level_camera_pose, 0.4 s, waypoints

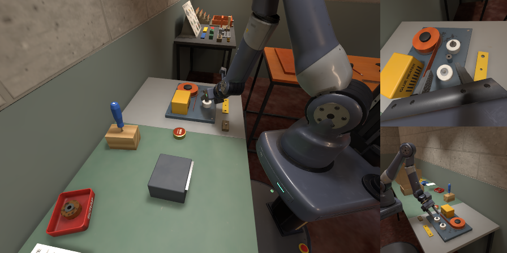R 106 454 707, -25 67 69, 94 0 35, 57. Base. Camera 534, 2 68 73, 100 -3 0
R527614427475567569594500535057 B500500500

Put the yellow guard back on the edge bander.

R541610431494568573600499509057
